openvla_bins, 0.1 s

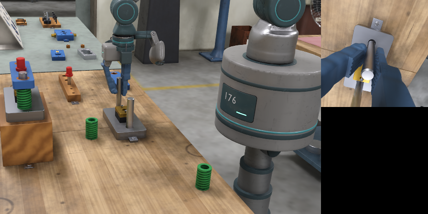R -121 -50 1329, -6 92 38, 94 -8 34, 15. Base. Camera 561, 7 -92 -38

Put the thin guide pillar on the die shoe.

128 130 129 128 128 128 0 128 128 128
